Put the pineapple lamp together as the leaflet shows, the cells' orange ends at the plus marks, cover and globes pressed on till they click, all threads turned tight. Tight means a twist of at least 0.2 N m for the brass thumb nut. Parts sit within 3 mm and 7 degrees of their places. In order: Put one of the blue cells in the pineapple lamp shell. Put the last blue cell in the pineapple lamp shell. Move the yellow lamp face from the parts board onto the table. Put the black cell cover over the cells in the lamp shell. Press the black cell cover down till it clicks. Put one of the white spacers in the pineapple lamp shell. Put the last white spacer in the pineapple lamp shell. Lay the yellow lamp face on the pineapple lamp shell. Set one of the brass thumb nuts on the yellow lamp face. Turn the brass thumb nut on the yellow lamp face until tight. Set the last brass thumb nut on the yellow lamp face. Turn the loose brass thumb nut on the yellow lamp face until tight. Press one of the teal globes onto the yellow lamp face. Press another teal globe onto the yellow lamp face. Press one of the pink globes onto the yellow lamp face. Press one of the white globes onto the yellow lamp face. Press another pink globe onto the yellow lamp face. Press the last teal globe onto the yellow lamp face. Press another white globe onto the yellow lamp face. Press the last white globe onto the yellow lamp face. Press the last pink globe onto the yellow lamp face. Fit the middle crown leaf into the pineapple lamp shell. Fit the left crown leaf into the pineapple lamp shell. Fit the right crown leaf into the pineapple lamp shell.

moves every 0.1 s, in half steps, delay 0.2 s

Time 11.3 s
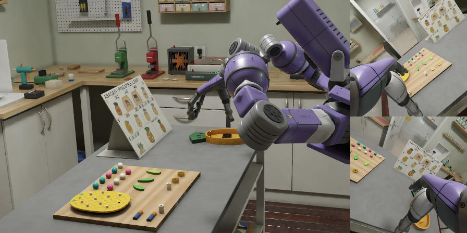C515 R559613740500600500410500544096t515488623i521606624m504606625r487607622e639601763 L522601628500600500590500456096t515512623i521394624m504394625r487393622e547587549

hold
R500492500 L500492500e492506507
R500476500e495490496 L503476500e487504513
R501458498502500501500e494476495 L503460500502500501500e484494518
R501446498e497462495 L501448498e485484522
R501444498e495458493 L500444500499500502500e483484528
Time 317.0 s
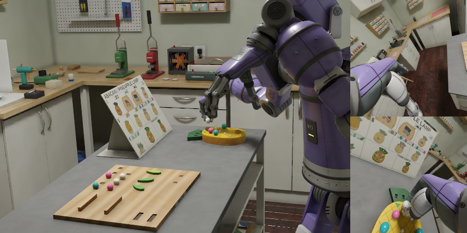C515 R531652805500600500424500565008t515530624i515560625m507545563r490543556e589616730 L528570531500600500593500537096t515512623i521394624m504394625r487393622e592573504

R511522511
R503510502
hold
hold
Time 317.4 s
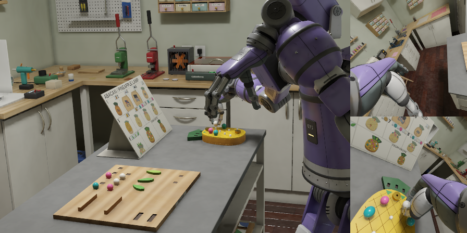C515 R538658812500600499423501564008t515530624i515560625m507545563r490543556e588613732 L528570531500600500593500537096t515512623i521394624m504394625r487393622e592573504

hold
R499502502503500502500
R499506502506500505500
R499508502506500505500
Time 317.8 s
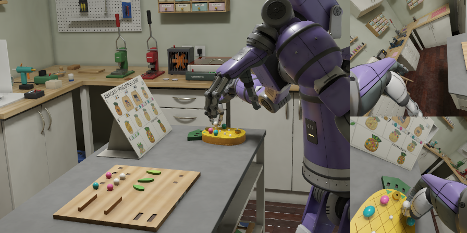C515 R538658812500600500423500564008t515530624i515560625m507545563r490543556e588613732 L528570531500600500593500537096t515512623i521394624m504394625r487393622e592573504

R499508502
R500510500
R502510501
R502510501
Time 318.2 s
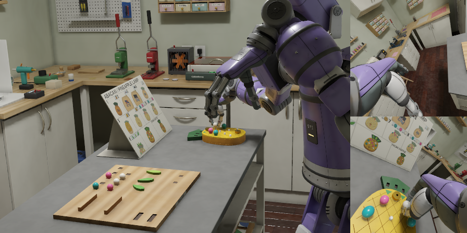C515 R537659812498600503423496564008t515530624i515560625m507545563r490543556e589615730 L528570531500600500593500537096t515512623i521394624m504394625r487393622e592573504

R500508500
hold
hold
hold
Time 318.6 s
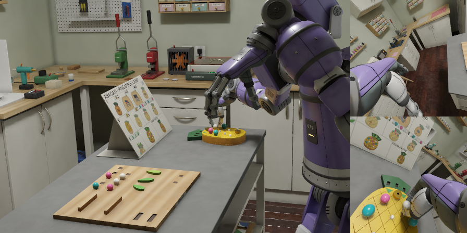C515 R537661812498600503423496564008t515530624i515560625m507545563r490543556e588615730 L528570531500600500593500537096t515512623i521394624m504394625r487393622e592573504

hold
hold
R501502498
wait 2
Rt502522493i504477491m500499501
Rt504534485i507467482
R501504498t505536484i508465481
Rt505536483i508464480m500500499
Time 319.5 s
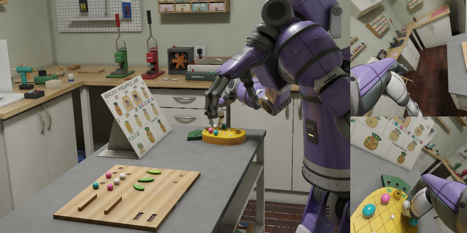C515 R537661812498600503423496564007t515530624i515560625m507545564r490543556e589615730 L528570531500600500593500537096t515512623i521394624m504394625r487393622e592573504

R500510500
R500514500
R501520498r500501499
R500524500
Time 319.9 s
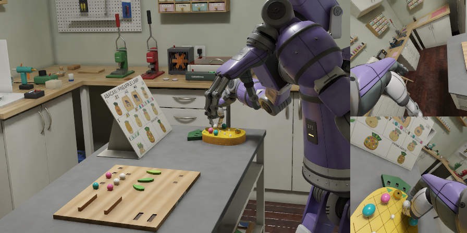C515 R537661812498600503423496564006t515531624i516560625m507545563r490543556e588615730 L528570531500600500593500537096t515512623i521394624m504394625r487393622e592573504

hold
hold
R501514498t503528489i505472487
R501506498t501510497i502490497
R500502500t500499500i499500500
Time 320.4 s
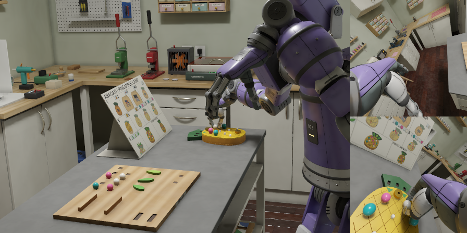C515 R537662812498600504423496564006t515531624i516560625m507545563r490544555e588615730 L528570531500600500593500537096t515512623i521394624m504394625r487393622e592573504

R500498500t500498500i499500500
R500494500t500498500i500501499
R500490500t500498500i500501499
R498474499t500495500i500505499m500500502r500499502
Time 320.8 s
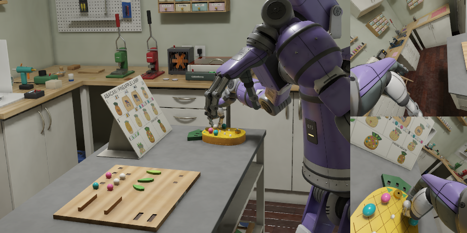C515 R537662812498600503423496564009t515530624i515562626m507545563r490544555e588615730 L528570531500600500593500537096t515512623i521394624m504394625r487393622e592573504

R497460495t501494500i500507500m500497504r500498505
R477454474500498500500m500499507r500497506
R454460448m499500506r500498507
R433472424498496499500m499501506r500499505
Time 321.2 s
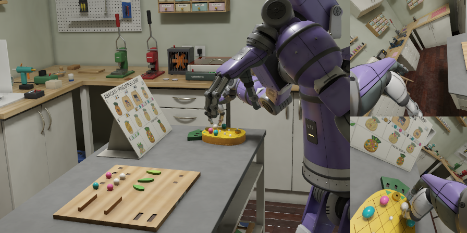C515 R537657812498600503423496564016t515525624i515568625m507543565r490542558e590615730 L528570531500600500593500537096t515512623i521394624m504394625r487393622e592573504

R421484407498494499500
R414494399498494499500t500500501r500500502
R411498397497494500500m500500502
R410498398499492502500
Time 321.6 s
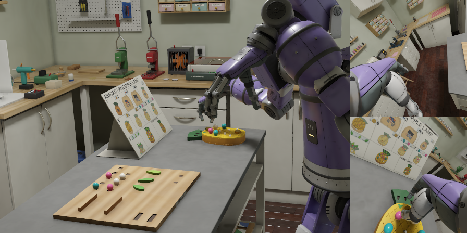C515 R525651798499600503422497562019t515523624i515571625m506543573r490540565e590619726 L528570531500600500593500537096t515512623i521394624m504394625r487393622e592573504

R411500397499492502500
R412500398498494499500e457522477
R411500397498494499500
R410500398497494500500
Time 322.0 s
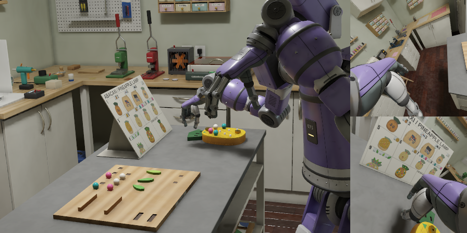C515 R507650777498600503419497558019t515523625i515571625m506543574r490540566e585625721 L528570531500600499593500537096t515512623i521394624m504394625r487393622e592573504

R411502397497492500500
R411500399498492499500
R411500397500494500500
R411498397499494502500
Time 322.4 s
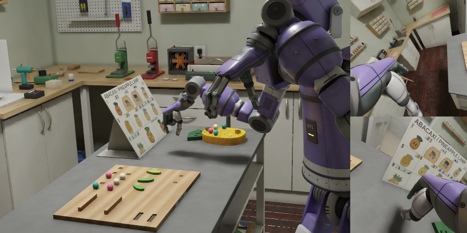C515 R490650758499600502417498556019t515523625i515571625m506543574r490540566e575628717 L528570531500600500593500537096t515512623i521394624m504394625r487393622e592573504

R409500395497494500500
R409500395498492499500
R412500398500492500500
R412500398499494502500
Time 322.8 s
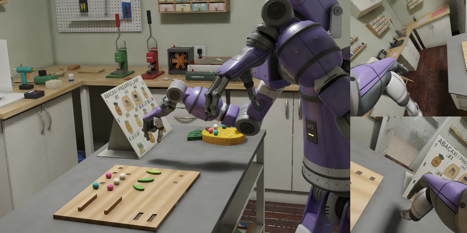C515 R469650734499600501414499551019t515523625i515571625m506543574r490540566e560629712 L528570531500600499593500537096t515512623i521394624m504394625r487393622e592573504

R409502395499494502500
R412506398498494499500
R421510407500494500500
R429522416499494502500
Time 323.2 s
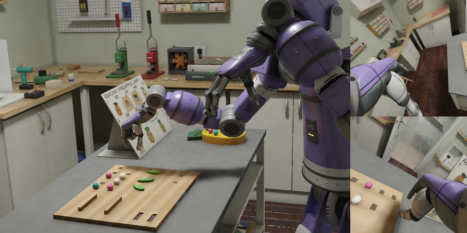C515 R450651713500600501412500547019t515523625i515571625m506543574r490540566e543626703 L528570531500600499593500537096t515512623i521394624m504394625r487393622e592573505

R439532429
R459540452499496502500
R478542473
R493532492
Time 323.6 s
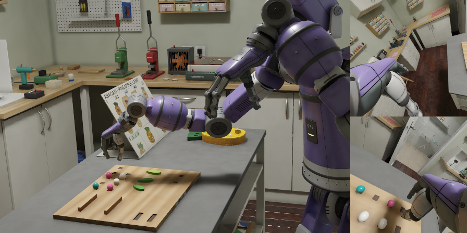C515 R435655695500600500410500544019t515523625i515571625m506543574r490540566e531622691 L528570531500600499593500537096t515512623i521394624m504394625r487393622e592573504

hold
hold
R501500498
R500502497
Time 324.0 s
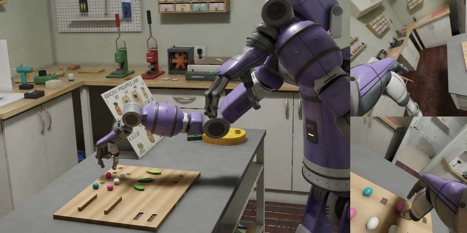C515 R432660692500600500410500543019t515523625i515571625m506543574r490540566e529622688 L528570531500600500593500537096t515512623i521394624m504394625r487393622e592573504

R498514496
R498524493
R498532493
R497530498
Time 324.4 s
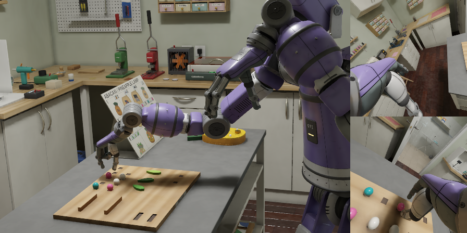C515 R432661691500600500410500543019t515523625i515571625m506543574r490540566e529622687 L528570531500600500593500537096t515512623i521394624m504394625r487393622e592573504

R500520500
hold
hold
hold
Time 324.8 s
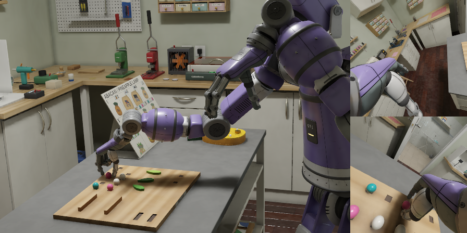C515 R432667691500600500410500543019t515523625i515571625m506543574r490540566e529623686 L528570531500600500593500537096t515512623i521394624m504394625r487393622e592573504

hold
Rt500504500i500498500
Rt500506500i500496500
hold
Rt500505500i500496500
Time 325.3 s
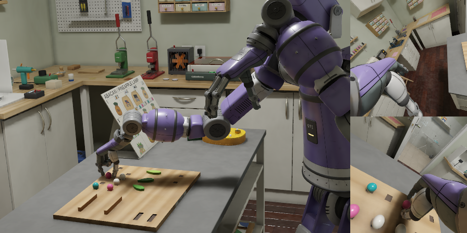C515 R432667691500600500410500543018t515524625i515571625m506543574r490540566e529623686 L528570531500600500593500537096t515512623i521394624m504394625r487393622e592573504

Rt500505500i500496500
Rt500505500i500496500
Rt499500500i500496500
Rt500502499i500499500
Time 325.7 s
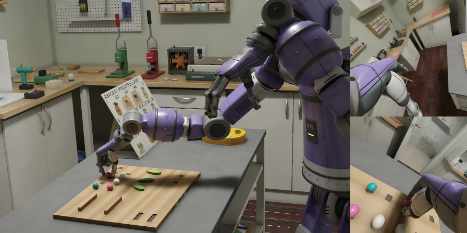C515 R432667690500600500410500543008t515531625i516565625m506543574r490540566e529623686 L528570531500600500593500537096t515512623i521394624m504394625r487393622e592573504

Rt500508497i500495498m500501499r500500499
Rt501514496i501490497m500500497r500500497
Rt502515496i502487496
Rt502513496m500500497r500500497
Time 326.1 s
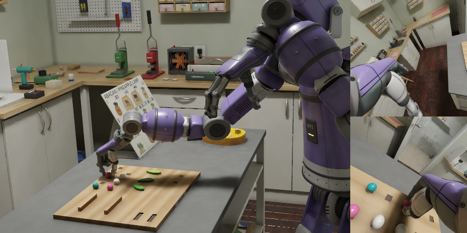C515 R432667691500600500410500543007t515532624i515564625m506544574r490540565e529623686 L528570531500600500593500537096t515512623i521394624m504394625r487393622e592573504

Rm500500497r500500497
Rm500500497
Rm500500497r500500497
R497496500
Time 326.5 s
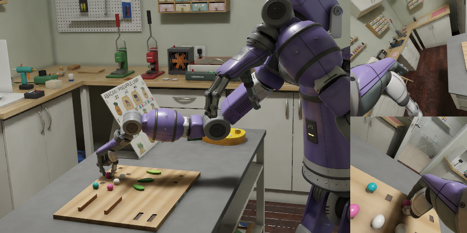C515 R432667691500600500410500543006t515533624i516564625m506544570r490540561e529623686 L528570531500600500593500537096t515512623i521394624m504394625r487393622e592573504

R497478500m500500497r500501497
R502456504
R518436516m500500497r500501498
R536430536
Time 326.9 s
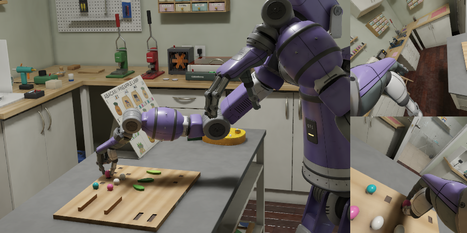C515 R432664691500600500410500543006t515533624i516564625m506544566r490541558e529623686 L528570531500600500593500537096t515512623i521394624m504394625r487393622e592573504

R557440560
R578462579m500501499r500501499
R591484592
R596492598
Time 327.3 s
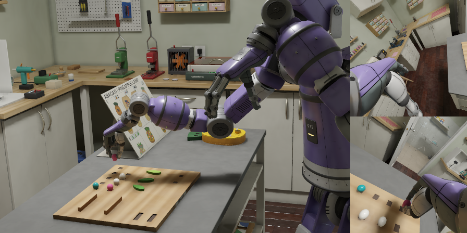C515 R440652699499600500410499543006t515533624i516564625m506544564r490542557e533624693 L528570531500600500593500537096t515512623i521394624m504394625r487393622e592573504

R597498600
R596500598
R596502598
R596502598
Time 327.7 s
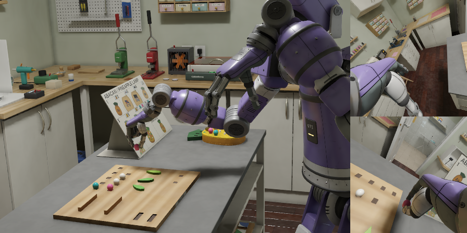C515 R460650718499600500410499543006t515533624i516564625m506545563r490542556e550628707 L528570531500600500593500537096t515512623i521394624m504394625r487393622e592573504

R597502600
R597500600
R594500597
R596500598
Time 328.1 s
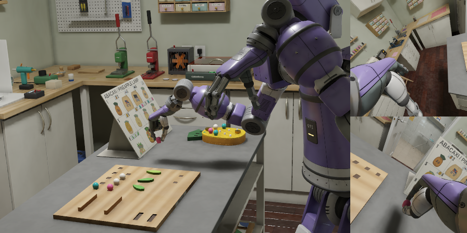C515 R477650736499600500410499543006t515533624i516564625m506545563r490542556e568629715 L528570531500600500593500537096t515512623i521394624m504394625r487393622e592573504

R594502597
R594502597
R596502598
R596500598
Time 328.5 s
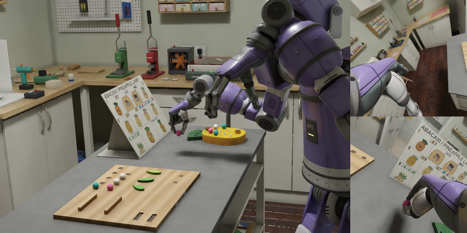C515 R499650758499600500410499543006t515533624i516564625m506545563r490542556e583627719 L528570531500600500593500537096t515512623i521394624m504394625r487393622e592573504

R594500597
R594500597
R591502595t503513496r500501500
R587508589501498498500e514474521
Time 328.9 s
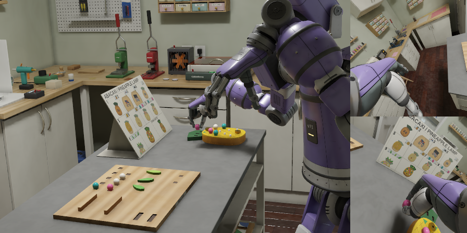C515 R516650776500600500410500543006t515533624i516564625m506545563r490542556e593623722 L528570531500600500593500537096t515512623i521394624m504394625r487393622e592573504

R582516583
R568524569
R547532550
R528536529
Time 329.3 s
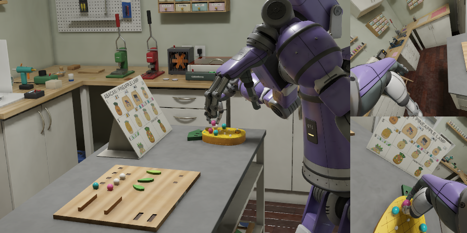C515 R537652796500600500409500542006t516533624i516564625m506545563r490543556e597618727 L528570531500600500593500537096t515512623i521394624m504394625r487393622e592573504

R511524511
hold
hold
R500500500
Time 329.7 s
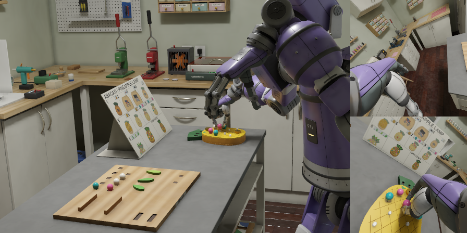C515 R542658802500600500409500542006t516533624i516564625m506545563r490543556e596615728 L528570531500600500593500537096t515512623i521394624m504394625r487393622e592573504

hold
R502504501503500505500
R503506500507500511500
R504510498505500509500
R503510500
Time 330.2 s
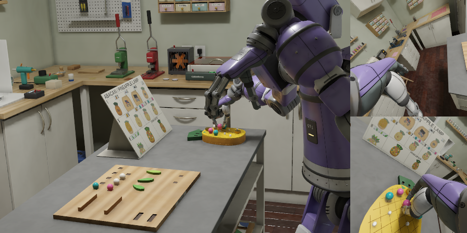C515 R542658802500600500409500542006t516533624i516564625m506545563r490543556e597616728 L528570531500600500593500537096t515512623i521394624m504394625r487393622e592573504

R500510500
R499508502
R500508500
R500508500
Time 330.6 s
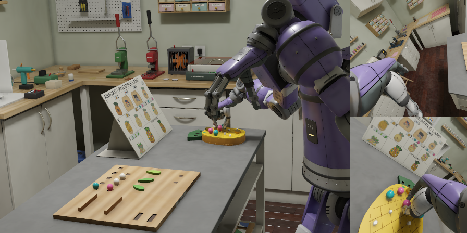C515 R542660802495600503409494542006t516533624i516564625m506545563r490543556e597618726 L528570531500600500593500537096t515512623i521394624m504394625r487393622e592573504

hold
hold
hold
R500502500t502521493i503478492r500499501
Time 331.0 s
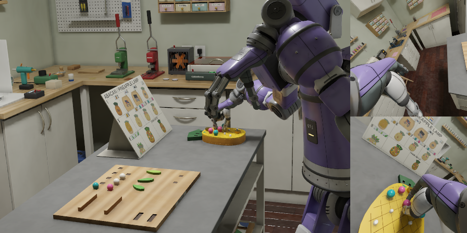C515 R542661802495600504409494542006t516533624i516564625m506545563r490543556e597618726 L528570531500600500593500537096t515512623i521394624m504394625r487393622e592573504

Rt504533485i506468484
R500504500t504535484i506466483
R500506500t504535483r500501500
R500510500i507466483r500501499
R500516500
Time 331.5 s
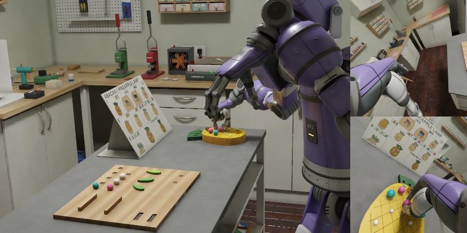C515 R542661802495600504409494542005t516534624i515563625m506545563r490542557e597618726 L528570531500600500593500537096t515512623i521394624m504394625r487393622e592573504

R500520500
R500524500
R500524500
hold
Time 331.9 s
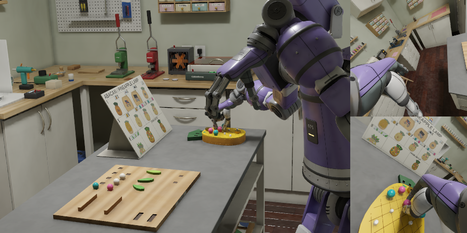C515 R542662802494600504409493542005t516534624i515563625m506545563r490543556e597619726 L528570531500600500593500537096t515512623i521394624m504394625r487393622e592573504

hold
R500514500t502519493i503482494
R500508500t500501500i500499500
R500504500t500499500i500501500
R500498500t500499500i500501500
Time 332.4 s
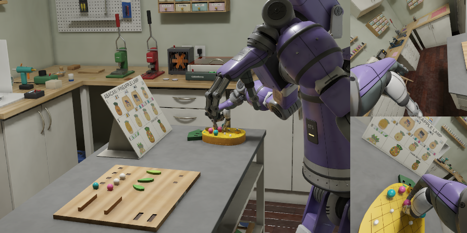C515 R542662802494600504409493542005t516533624i515563625m506545563r490543556e597619726 L528571531500600500593500537096t515512623i521394624m504394625r487393622e592573504

R500494500t500499500i500502500
R500490500t500498500i500502500
R500474500t500491500i500506500m500500502r500498504
R495460496t500492500i500505500m500500506r500497506
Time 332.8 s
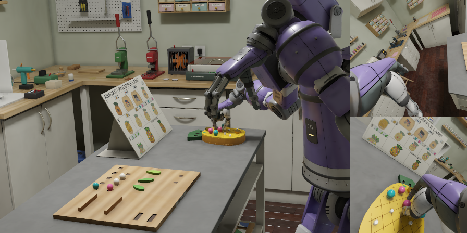C515 R542661802495600503409494542009t515531624i515566625m506545563r490543556e597618726 L528570531500600500593500537096t515512623i521394624m504394625r487393622e592573504

R475454473t500495500i500502500r500497507
R454460446500498500500m500500506r500499506
R431472420498496499500m500500502
R418484407498494499500m500500502
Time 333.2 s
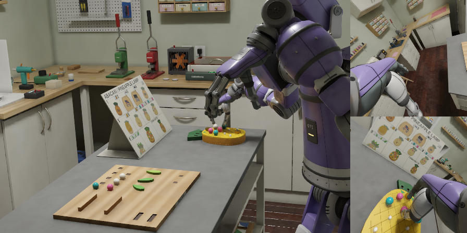C515 R539653798495600504409494542019t515523624i515571625m506544569r490540563e599618726 L528570531500600500593500537096t515512623i521394624m504394625r487393622e592573504

R410494398498494499500m500500502r500500501e478534473
R406498396498494499500
R406500396498494499500m500500502
R406500393498494499500
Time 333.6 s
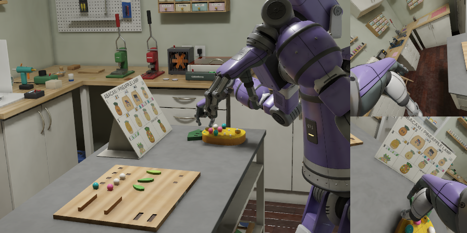C515 R522650779496600503408495539019t515523624i515571625m507544572r490540566e597623721 L528570531500600500593500537096t515512623i521394624m504394625r487393622e592573504

R408500394497494500500m500500502
R406500393497494500500
R406500396498494499500
R406500393498494499500
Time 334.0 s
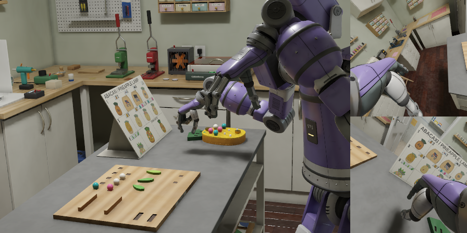C515 R503650758497600502406496535019t515523624i515570625m507544574r490540566e590628717 L528570531500600499593500537096t515512623i521394624m504394625r487393622e592573504

R406500396500494500500
R408498394500492500500e425510476
R408500397
R406498396497494500500
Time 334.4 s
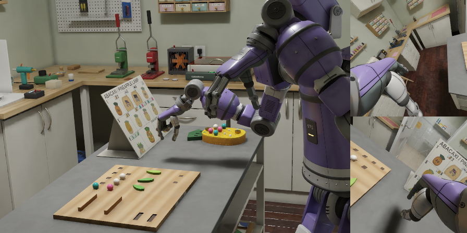C515 R483651736498600502405497531019t515523624i515570625m507544574r490540566e577631715 L528570531500600499593500537096t515512623i521394624m504394625r487393622e592573504

R408500394498494499500
R409500395498494499500
R408500394500494500500
R409500395499494502500
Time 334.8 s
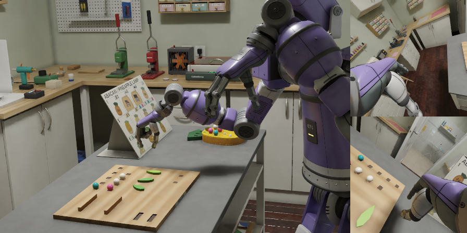C515 R464651714499600501404499527019t515523624i515570625m507544574r490540566e560631709 L528570531500600499593500537096t515512623i521394624m504394625r487393622e592573504

R408500394497494500500
R406500393498494499500
R409504395500494500500
R416510403499494502500
